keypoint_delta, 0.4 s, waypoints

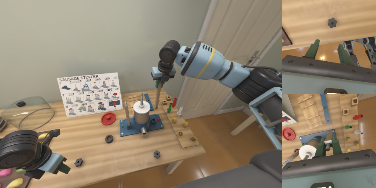R 107 315 458, -5 97 25, 98 0 21, 18. L -336 486 103, 0 100 -1, 98 0 -19, 54. Base. Head -12 40. Camera 1362, 0 64 77, 100 0 0

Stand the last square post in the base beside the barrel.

R499501503518500503483500496 L499501503501500499501500499 B471501498 E500500
